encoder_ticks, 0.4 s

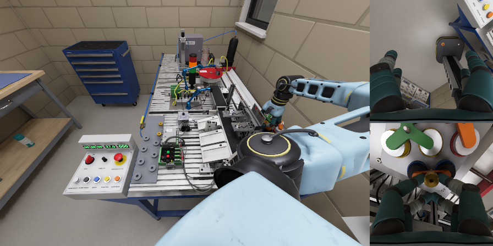R joints 64 133 -90 95 -74 70 -25, 123 -665 109, -1 0 -100, -97 26 1, 18, tips 19 -17 130, 19 17 131, -19 5 127, -19 -5 127. L joints 115 72 -86 116 -70 111 -43, 379 299 304, 0 0 -100, 0 -100 0, 112, tips 19 66 131, 19 -66 131, -19 -66 131, -19 66 131. Torso joints 749. Base. Head -46 46. Camera 108 -59 571, 49 -50 -72, -72 -70 0
2782,3558,1021,3133,1204,2843,1760,18,19,-17,130,19,17,131,-19,5,127,-19,-5,127,3355,2872,1070,3365,1250,3315,1564,112,19,66,131,19,-66,131,-19,-66,131,-19,66,131,749,0,0,2048,1527,2570

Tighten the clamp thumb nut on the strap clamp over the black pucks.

2703,3520,1046,3088,1261,2809,2448,3,18,3,121,19,-13,114,-19,-13,116,-19,13,116,3355,2871,1070,3364,1250,3315,1563,112,19,66,131,19,-66,131,-19,-66,131,-19,66,131,749,0,0,2048,1527,2569
